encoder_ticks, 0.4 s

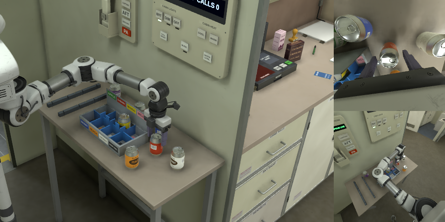R joints -23 93 87 95 88 93 99, 727 -224 78, 1 1 -100, 14 -99 -1, 72. Torso joints 631. Base. Camera -72 -1359 1152, 49 67 -56, 82 -57 4
1788,3104,3035,3134,3044,3109,3175,72,631,0,0,2048

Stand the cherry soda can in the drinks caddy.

1787,3100,3039,3135,3049,3105,3181,42,631,0,0,2048
